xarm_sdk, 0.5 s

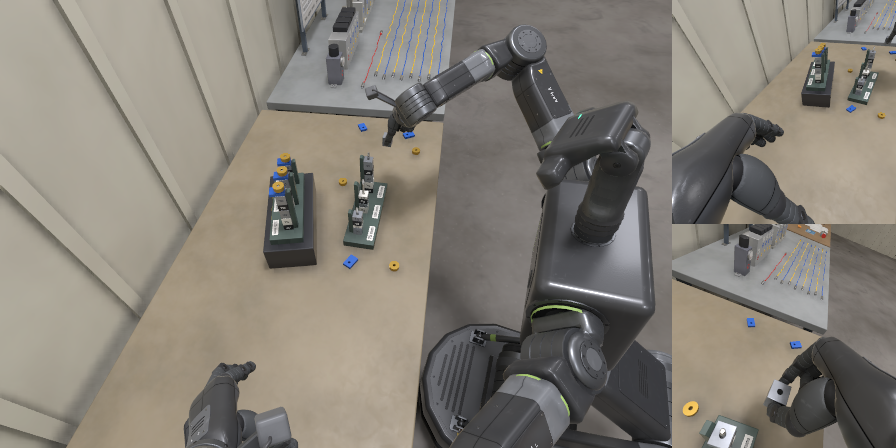R 515 -269 187, 32 4 -95, 11 -99 0, 10, tips 16 27 124, 15 61 126, 6 45 63, -10 43 56, -22 42 51. L 436 484 334, -22 -37 -90, -87 50 0, 96, tips 15 12 123, 21 -106 124, 4 -106 125, -13 -107 122, -28 -104 102. Base. Camera 257 557 871, 31 -56 -77, -91 -40 -8
right.set_servo_cartesian([515.1, -268.9, 186.8, -179.9, -18.8, 6.2])
right.set_gripper_position(93)
right.move_thumb(15.7, 27.4, 124.5)
right.move_index(15.4, 60.9, 125.7)
right.move_middle(6.4, 44.8, 62.9)
right.move_ring(-10.1, 43.4, 56.1)
right.move_little(-22.0, 41.9, 50.8)
left.set_servo_cartesian([435.6, 484.5, 334.0, 179.8, -25.2, -119.9])
left.set_gripper_position(850)
left.move_thumb(15.0, 12.0, 123.1)
left.move_index(21.1, -105.7, 124.2)
left.move_middle(4.0, -106.2, 125.3)
left.move_ring(-12.6, -106.9, 121.5)
left.move_little(-28.2, -104.4, 102.2)
base.move(0.0, 0.0, 0.0)

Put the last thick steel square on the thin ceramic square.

right.set_servo_cartesian([533.1, -154.3, 202.9, -179.7, -18.8, 8.1])
right.set_gripper_position(0)
right.move_thumb(17.6, 42.4, 120.4)
right.move_index(18.2, 45.9, 120.0)
right.move_middle(6.3, 44.9, 62.9)
right.move_ring(-10.2, 43.6, 56.0)
right.move_little(-21.5, 41.5, 51.0)
left.set_servo_cartesian([436.0, 484.4, 334.3, 179.8, -25.2, -119.9])
